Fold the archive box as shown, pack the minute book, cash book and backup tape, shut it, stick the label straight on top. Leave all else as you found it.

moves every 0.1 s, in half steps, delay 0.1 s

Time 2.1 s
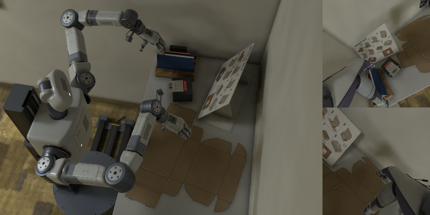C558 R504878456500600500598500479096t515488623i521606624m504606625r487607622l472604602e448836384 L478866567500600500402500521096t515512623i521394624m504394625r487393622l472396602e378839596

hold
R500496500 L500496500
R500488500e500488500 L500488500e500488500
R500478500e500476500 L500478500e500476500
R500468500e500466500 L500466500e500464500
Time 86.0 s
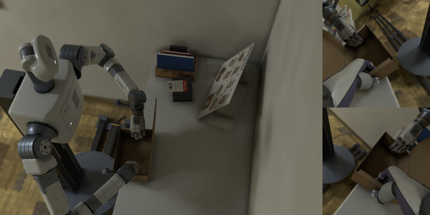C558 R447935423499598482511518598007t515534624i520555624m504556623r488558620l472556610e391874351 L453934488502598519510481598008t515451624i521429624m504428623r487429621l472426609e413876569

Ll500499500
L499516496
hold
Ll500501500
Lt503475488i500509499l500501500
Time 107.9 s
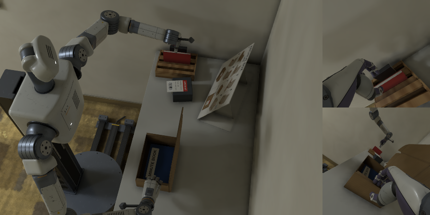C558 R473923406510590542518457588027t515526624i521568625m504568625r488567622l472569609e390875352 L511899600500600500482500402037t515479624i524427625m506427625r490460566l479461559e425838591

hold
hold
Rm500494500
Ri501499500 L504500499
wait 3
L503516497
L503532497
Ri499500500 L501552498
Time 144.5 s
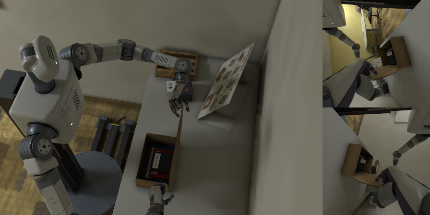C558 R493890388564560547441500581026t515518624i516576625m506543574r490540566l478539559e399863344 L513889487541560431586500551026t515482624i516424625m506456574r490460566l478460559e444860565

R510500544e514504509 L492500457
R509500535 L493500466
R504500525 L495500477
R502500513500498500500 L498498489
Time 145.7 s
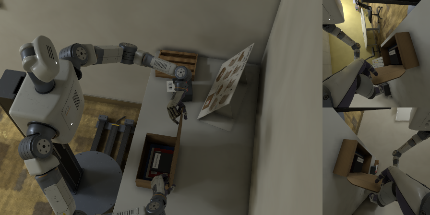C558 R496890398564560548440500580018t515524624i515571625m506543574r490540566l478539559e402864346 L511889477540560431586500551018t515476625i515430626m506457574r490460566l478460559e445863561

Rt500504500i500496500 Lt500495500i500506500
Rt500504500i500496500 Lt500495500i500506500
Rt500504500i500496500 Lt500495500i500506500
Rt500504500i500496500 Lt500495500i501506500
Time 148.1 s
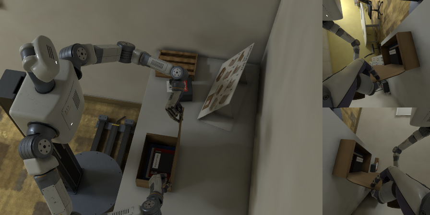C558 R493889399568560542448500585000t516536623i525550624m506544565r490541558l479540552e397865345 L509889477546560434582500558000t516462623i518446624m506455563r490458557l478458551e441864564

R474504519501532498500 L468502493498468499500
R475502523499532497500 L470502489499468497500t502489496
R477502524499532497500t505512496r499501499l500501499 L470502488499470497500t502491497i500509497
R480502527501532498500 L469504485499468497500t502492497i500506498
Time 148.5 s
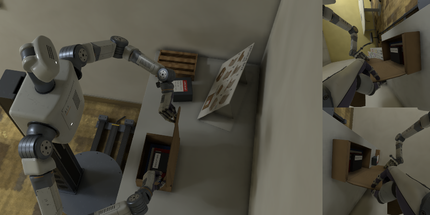C558 R488890402576559526467500594000t516536623i521549624m506545563r490541556l478541551e385866342 L503890477560559446567500574000t516462623i518448623m506455563r490457556l478458551e432863573

R481502529501532496500 L470504483498468499500t502489497i500507498
R483502530501530496500t505514495i498489494r500501500 L473504480498470499500t503487496i502508497
R486504533501530498500 L474504476498470499500t503486495
R486504533500530500500i499491496 L475506474501470498500t503485495i502510496
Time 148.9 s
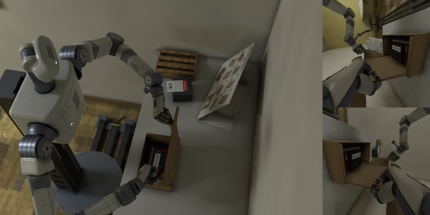C558 R484891406581558509489500599000t517535623i520548623m506545563r490542556l478542551e378867341 L498890474571558460549500587000t516463623i517449624m506455563r490457556l478458551e426862576

R486506533500530500500i501494498 L473508476500470500500t502485495
R487508531500530500500 L474508478500470500500
R488510530498530499500 L476510479500470500500t501487495i501511495
R481514523496522499500i501492496 L475514487503478499500
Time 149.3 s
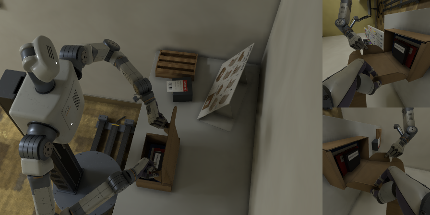C558 R481892412581558492511500599000t517535623i517548624m506545563r490543556l478542551e374876350 L493891470578557476529500596000t517461623i518448624m506455563r490457556l478458551e419872571

R474518519494512498500 L468520493506488496500
R466526512491502497500 L463528502508498494500
R461532510488494498500 L460532505511506493500
R461536508485490499500t502514495i502490496 L461536508513510494500
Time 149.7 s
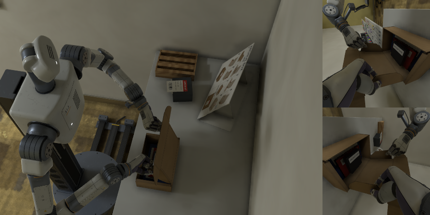C558 R477895415581555481521503598000t518536623i517549624m506545563r490543556l478542551e367883358 L487895469582555486519497598000t517462623i517449624m506455563r490457556l478458551e409879566

R465536509485490499500 L466538507515512495500
R468540506482488502500 L468542508517512495500
R471540505483488505500 L472542507518512496500
R478536503485490505500 L476538507518510498500
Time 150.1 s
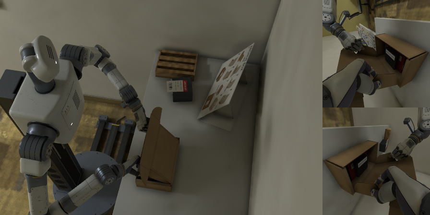C558 R469902417583552481513513598000t519536623i518549624m506545563r490543556l478542551e361881356 L480901470584553484526487596000t517462623i517449624m506455563r490457556l478458551e406877570

R484526503489492502500t500514495i501489495 L483530505513508500500
R491514501493496502500 L493518502508504501500
hold
hold
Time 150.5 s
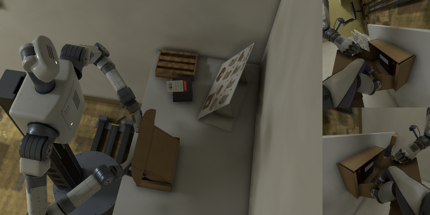C558 R466907417583553482508522597000t519536623i517549624m506545563r490543556l478542551e360879355 L477907471584553484531479593000t518462623i517449624m506455563r490457556l478458551e405876571

hold
Rt499507498i501495498
Rt500501500i500500501
Rt500498500i500502500
Rt500496500i499504500
Rt499494500i498513501m500499503r500499502l500499501
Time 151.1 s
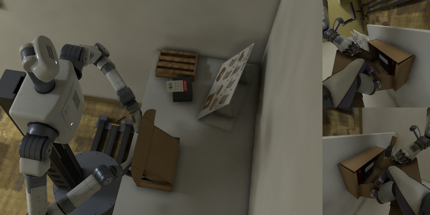C558 R465907417583553482508522597000t519533624i517549625m506545563r490543556l478542551e360879355 L477907471584553484531478593000t518462623i517449624m506455563r490457556l478458551e405876571

Rt497494500i498515501m500500506r500497503l501497503 Lt499486495
Rt496495500i499510500m500498505r500498506l500499504 L500504500
Rt497500500m500500505r500499504l500499503
Rt499503501i500501500m500500505r500500503l501500505
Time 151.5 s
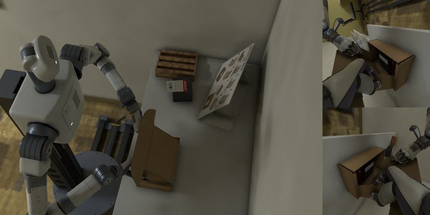C558 R466907417583553482508522597012t516526624i515563625m506543569r490540561l478540554e361880355 L477907472584553484531478593000t518462623i517449624m506455563r490457556l478458551e405876571

Rr500500502
R494498500497498501500t500502500i500501500r500500502l501500504
R484492503496496501500m500500501r500500502l500500502
R469488498492494504500m500500501r500500502
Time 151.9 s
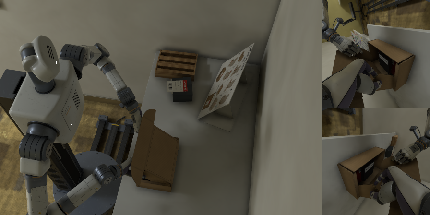C558 R465907417583553482507523597010t516529625i516564625m506544573r490540564l479539559e361879354 L477907472584553484531478593000t518462623i517449624m506455563r490457556l478458551e405876571

R455486489491494507500r500500502
R454496463497496514500e476454453
R462514427508500520500e477422426
R471528401517502525500e485394410
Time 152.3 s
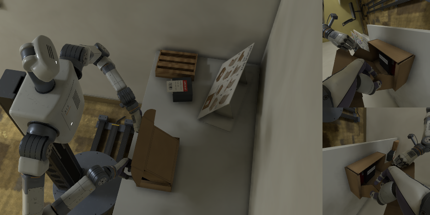C558 R456906413580558483502526596010t515529624i516564625m506544574r490540566l479539559e357874349 L477907472584553484531479593000t518462623i517449624m506455563r490457556l478458551e405876571

R475532390520504528500e496376409 Lt498486495
R482526394522506529500e507380424
R493520400522506529500e515400446
R520504420520508528500e519458477
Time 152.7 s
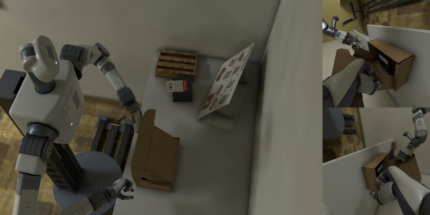C558 R451912391566574490501513599010t515529624i516564625m506544574r490540566l479539559e356850331 L476907471584553484531478593000t517462623i517449624m506455563r490457556l478458551e405876571

R558478448522508529500e537520504
R588458480524506529500
R603448491524506529500
R599448509524506529500
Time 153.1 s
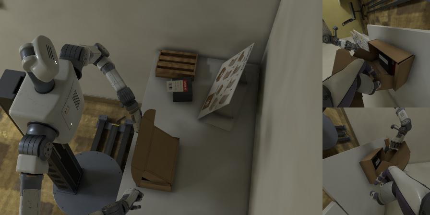C558 R466906382547588501505496600010t515529624i516564625m506544574r490540566l479539559e369853331 L476907472584553484531478593000t517462623i517449624m506455563r490457556l478458551e405876571

R582454539523506531500
R558464569521506531500
R542470591521506531500
R535474601522506529500
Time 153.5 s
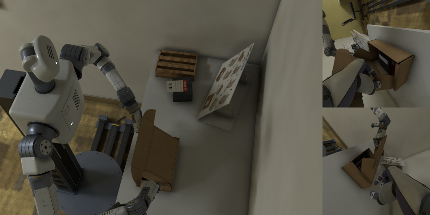C558 R478899392529595513511483598010t515529624i516564625m506544574r490540566l479539559e385859337 L476907472584553484531478593000t517462623i517449624m506455563r490457556l478458551e405876571

R532478602522506529500
R527478605520506526500
R517478608518506521500
R506480610512504515500e546514539
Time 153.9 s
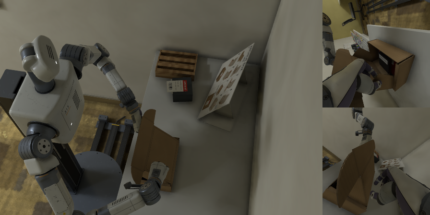C558 R484893418510596528520471594010t515529624i516564625m506544574r490540566l479539559e404866349 L476907472583553485531478593000t517462623i517449624m506455563r490457556l478458551e405876571

R493482610
R488488602
R483500590
R486508571 Lt499492497i501506497
